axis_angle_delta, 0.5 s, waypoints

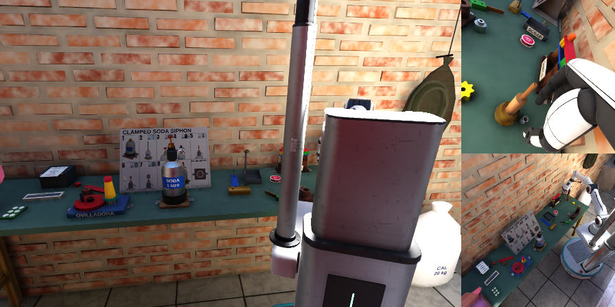R 718 -24 60, -6 2 -100, -23 97 3, 30, tips 21 31 177, 21 103 178, 8 62 105, -14 57 94, -30 55 85. Base. Camera -720 150 586, 91 24 -33, 25 -97 1

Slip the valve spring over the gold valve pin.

position: 0.0 0.0 -0.2; rotation: -0.35 -0.92 -0.17 0.4; gripper: 3.0; thumb: 0.0 0.1 0.0; index: 0.0 -0.1 0.0; middle: 0.0 0.0 0.0; ring: 0.0 0.0 -0.1; little: 0.0 0.1 -0.1
base: -0.1 0.0 0.0
